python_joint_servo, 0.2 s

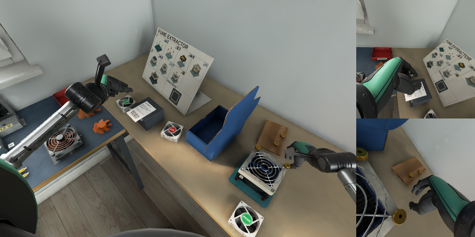R joints 8 35 -17 89 24 -51 19, 497 -313 40, 0 0 -100, 100 -3 0, 25, tips 15 27 124, 24 67 126, 6 67 125, -10 40 66, -21 39 59. L joints -5 46 -3 118 10 -53 106, 523 334 247, 65 -41 -64, -54 -84 0, 8, tips 15 -31 124, 15 -63 125, 7 -44 74, -10 -40 66, -21 -39 60. Torso joints 395. Base. Head 15 48. Camera 82 20 651, 64 17 -75, 26 -97 0
right.servo_j([0.135, 0.613, -0.298, 1.552, 0.416, -0.885, 0.339])
right.gripper.move(0.025)
right.move_thumb(0.015, 0.027, 0.124)
right.move_index(0.024, 0.067, 0.126)
right.move_middle(0.006, 0.067, 0.125)
right.move_ring(-0.010, 0.040, 0.066)
right.move_little(-0.021, 0.039, 0.059)
left.servo_j([-0.086, 0.808, -0.046, 2.051, 0.182, -0.931, 1.848])
left.gripper.move(0.008)
left.move_thumb(0.015, -0.031, 0.124)
left.move_index(0.015, -0.063, 0.125)
left.move_middle(0.007, -0.044, 0.074)
left.move_ring(-0.010, -0.040, 0.066)
left.move_little(-0.021, -0.039, 0.060)
torso.move(0.395)
base.move(0.000, 0.000, 0.000)
head.move(0.260, 0.838)

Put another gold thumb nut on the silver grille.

right.servo_j([0.271, 0.452, -0.304, 1.458, 0.171, -1.023, 0.561])
right.move_index(0.023, 0.067, 0.125)
left.servo_j([-0.083, 0.808, -0.048, 2.046, 0.184, -0.929, 1.846])
left.move_thumb(0.015, -0.030, 0.124)
left.move_index(0.016, -0.062, 0.125)
left.move_middle(0.007, -0.044, 0.075)
left.move_ring(-0.010, -0.040, 0.065)
left.move_little(-0.021, -0.039, 0.059)
head.move(0.258, 0.838)
